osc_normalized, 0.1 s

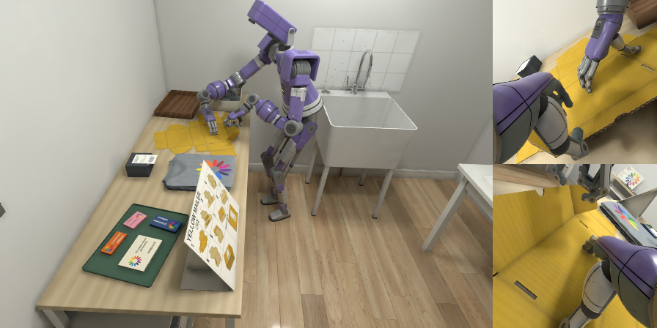R 493 -71 799, 2 1 -100, -12 99 1, 96, tips 15 -36 106, 21 130 107, 5 130 108, -13 131 104. L 382 51 863, 11 -1 -99, -99 3 -11, 24, tips 17 -19 107, 17 -74 108, 6 -44 74, -10 -40 66. Base. Camera 807 1618 1796, -25 -76 -60, -95 30 3

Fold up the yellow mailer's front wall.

[0.000, 0.000, 0.000, 0.000, 0.000, 0.000, -1.00, 0.000, 0.000, 0.000, 0.000, 0.000, 0.000, 0.000, 0.000, 0.000, 0.000, 0.000, 0.000, -0.039, -0.007, 0.013, 0.000, -0.069, -0.042, 0.50, 0.000, 0.000, 0.000, 0.000, 0.000, 0.000, 0.000, 0.000, 0.000, 0.000, 0.000, 0.000, 0.000, 0.000, 0.000]
